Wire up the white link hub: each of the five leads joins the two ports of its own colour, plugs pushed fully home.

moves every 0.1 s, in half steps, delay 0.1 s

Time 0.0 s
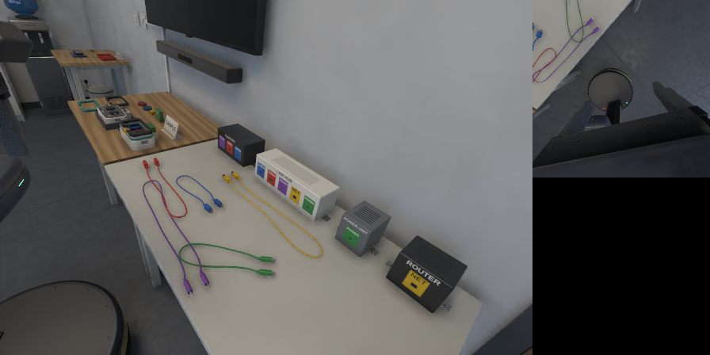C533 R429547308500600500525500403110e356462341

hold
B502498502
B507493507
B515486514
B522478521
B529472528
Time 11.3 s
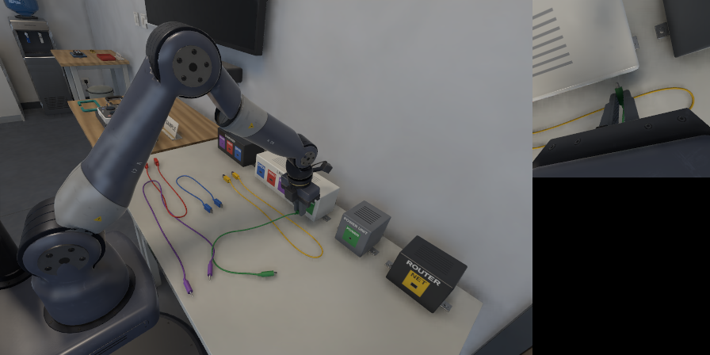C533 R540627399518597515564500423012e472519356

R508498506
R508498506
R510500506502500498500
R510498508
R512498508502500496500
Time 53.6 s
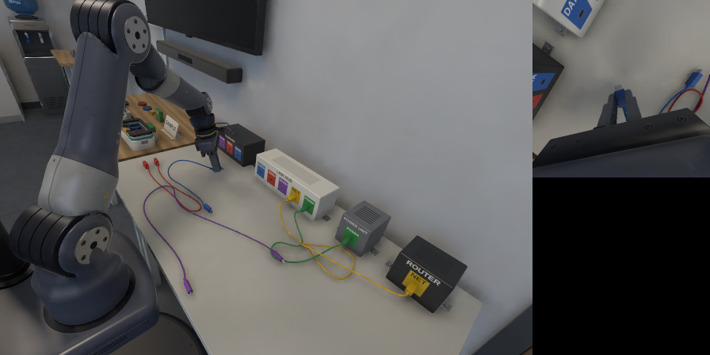C533 R470621443524597503515500401017e437514376

R497500574500438498500
R509506564502450500500
R523516552502468502500
R533522543500484500500
R531520531
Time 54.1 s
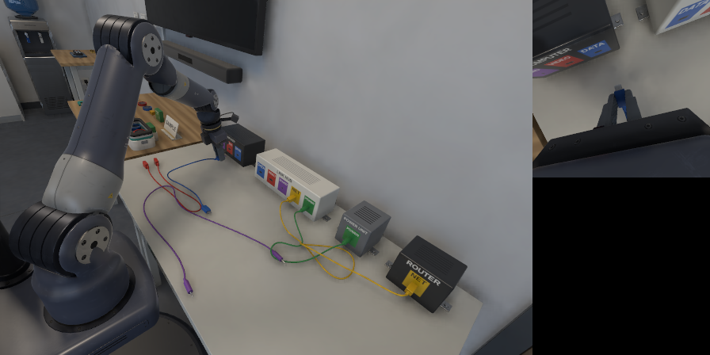C533 R471623463519597515563500422017e440521385

R522512516
R512504506502500500500
R506500500
hold
R500498498
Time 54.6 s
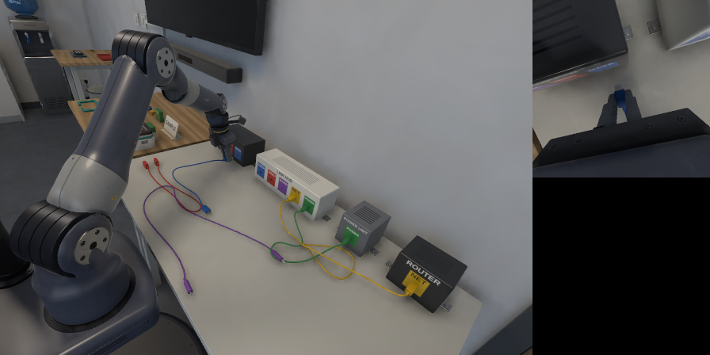C533 R476626468518597516565500424017e443526389

hold
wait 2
R502500506
R506500516
R508502520
R508502518
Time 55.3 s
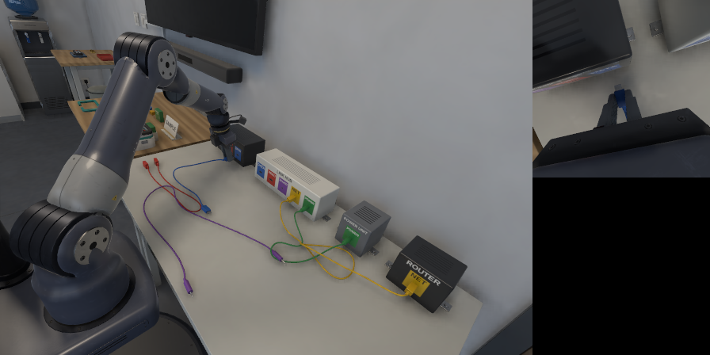C533 R477626470519597516565500424017e443528391

R508500516
R510498510
R510498506
R510498506
R510498506
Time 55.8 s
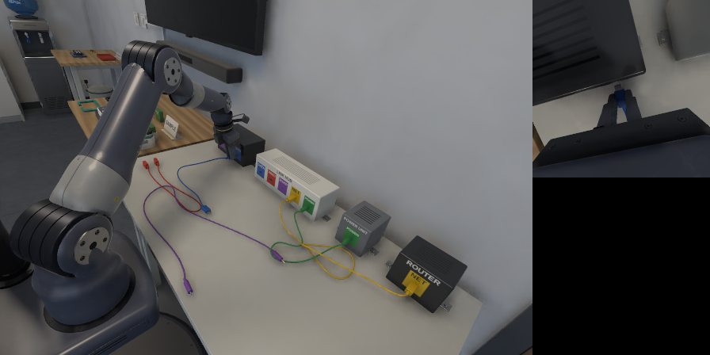C533 R479627474518597516565500424017e445531393

R510498504
R508498504502500498500
R510498506
R512498508502500498500
R514498510504500496500
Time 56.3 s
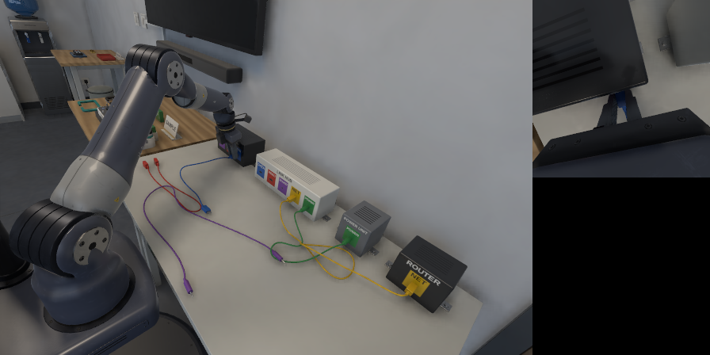C533 R481627476519597516565500424017e446533395

R518498512
R518496512504500496500
R520496514
R524496518506500494500
hold
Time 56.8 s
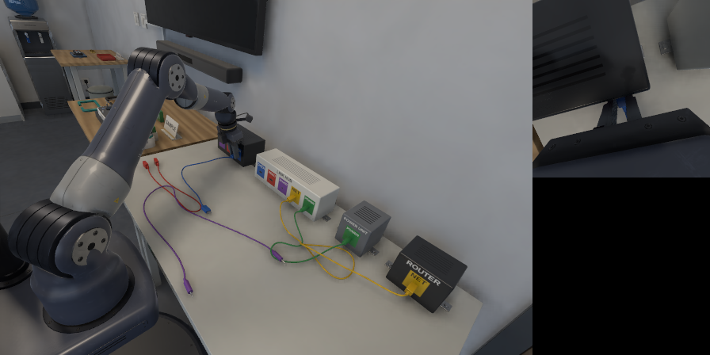C533 R482627477519597515565499424017e447535396

hold
R512498510506500496500
R504498502502500498513
R502498500500500500500
hold
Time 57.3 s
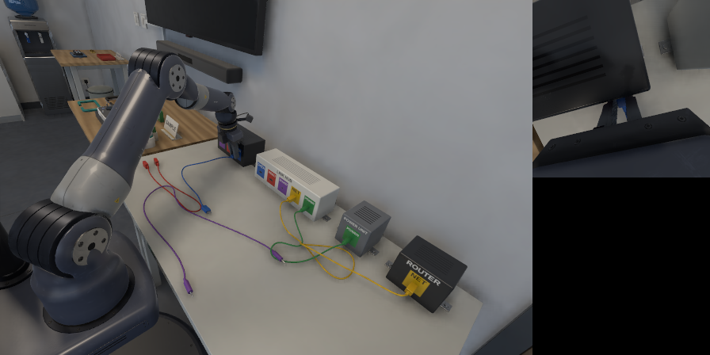C533 R482627477519597515565499424020e447535396

hold
R498494496
R490480490
R480464482
R461454463500502500500
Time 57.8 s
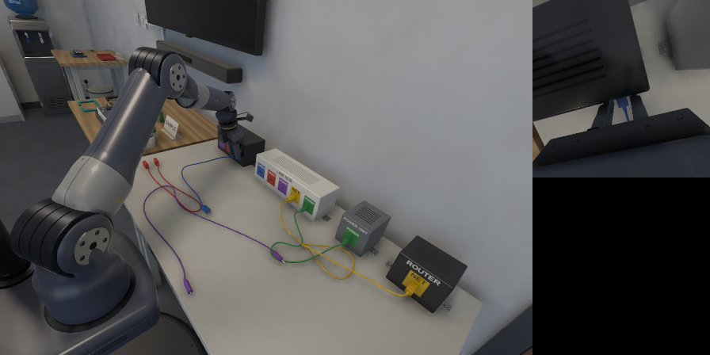C533 R482625476518597514565499424030e446533395

R447456443500508500503
R460472415496534498500
R480488394492562496500
R492496382490578496500
R496498378490584498500
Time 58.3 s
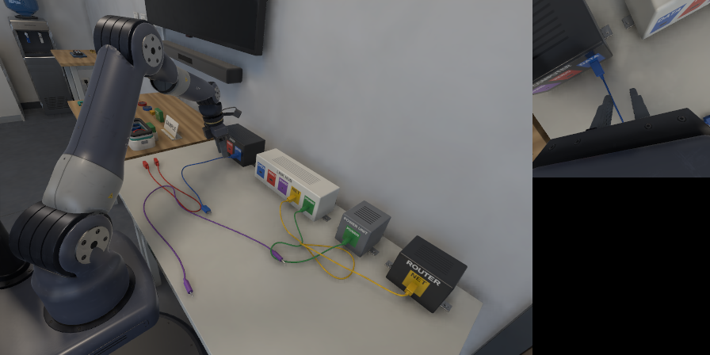C533 R472617458523597507543496410033e439519383

R496498374488588500500
R496498376488588502500
R494500378488586504500
R494500382490584504500
R492500396490574506500
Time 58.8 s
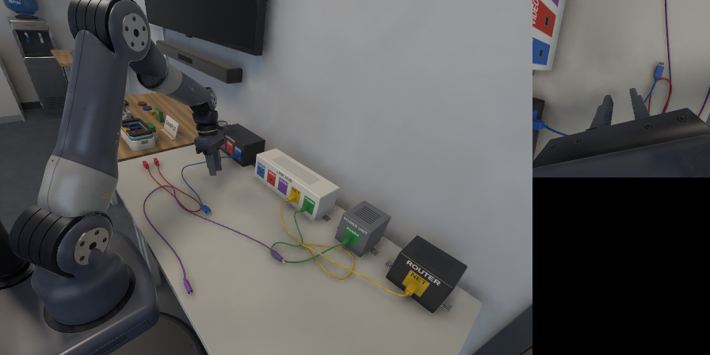C533 R471617425517596479465486407033e438512372

R492506410492564506500
R491526434492548508500
R491542456492530508500
R494542476494514506500
R496530490496504504500
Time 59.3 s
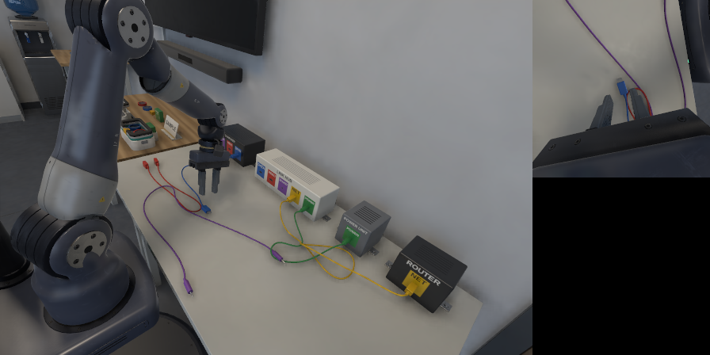C533 R469622404498594467425477438033e442510367

R498516496
hold
R500500498
hold
hold
R498496496508496492493
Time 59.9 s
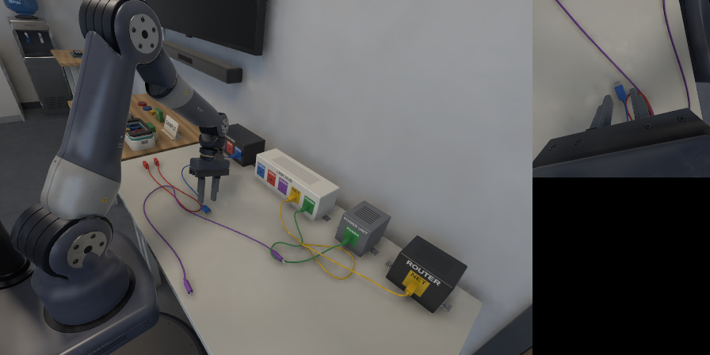C533 R468627402496594465424474440033e444512369

R496494494516494482500
R496496494521492474500
R496500494521490474500
R496510494514492482500
R498522496
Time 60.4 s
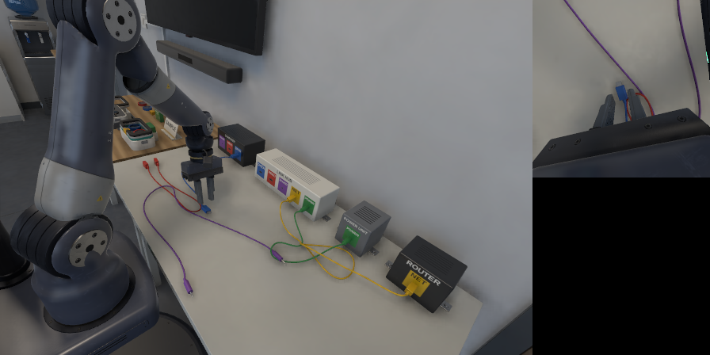C533 R467626401513597479426496433026e438507362

R500528500502500498500
R502526500
R500522498
R500516498
R500510498
